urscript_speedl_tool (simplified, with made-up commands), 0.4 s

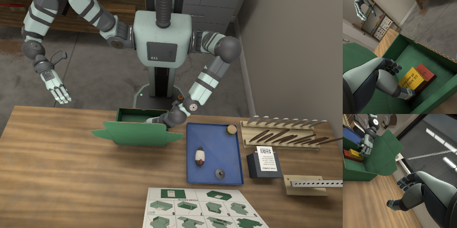R -382 655 361, 24 91 -35, 48 -42 -77, 46, tips 13 10 104, 17 69 105, 4 68 106, -10 69 102. L -27 789 282, 0 100 0, 100 0 -1, 61, tips 13 -2 105, 17 -76 105, 3 -75 105, -11 -76 102. Base. Camera 1687, 7 91 41, 100 -7 0

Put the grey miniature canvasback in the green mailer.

right: speedl(in_tool([0.000, 0.000, 0.000, 0.00, 0.00, 0.00]), a=5)
right: rq_move(109)
right: set_thumb([0.000, 0.000, 0.000])
right: set_index([0.000, 0.000, 0.000])
right: set_middle([0.000, 0.000, 0.000])
right: set_ring([0.000, 0.000, 0.000])
left: speedl(in_tool([0.001, -0.001, -0.090, 0.00, 0.00, 0.00]), a=5)
left: rq_move(63)
left: set_thumb([0.000, 0.000, 0.000])
left: set_index([0.000, 0.000, 0.000])
left: set_middle([0.000, 0.000, 0.000])
left: set_ring([0.000, 0.000, 0.000])
set_base([0.000, 0.000, 0.000])
